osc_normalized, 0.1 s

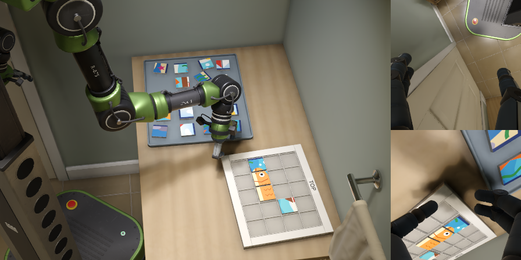R 356 -477 864, 17 -8 -98, 98 13 16, 51, tips 0 -34 131, 12 34 133, -12 33 132. L 156 226 914, 21 1 -98, -98 -5 -21, 126, tips 0 75 145, 12 -74 147, -12 -74 147. Base. Camera -559 -908 2253, 53 31 -79, 51 -86 0

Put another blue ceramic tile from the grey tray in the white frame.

[0.020, 0.173, 0.004, 0.031, -0.036, -0.167, 0.19, 0.000, 0.000, 0.000, 0.000, 0.000, 0.000, 0.000, 0.000, 0.000, 0.000, 0.000, 0.000, 0.000, 0.000, 0.000, -1.00, 0.000, 0.000, 0.000, 0.000, 0.000, 0.000, 0.000, 0.000, 0.000, 0.000, 0.000, 0.000]
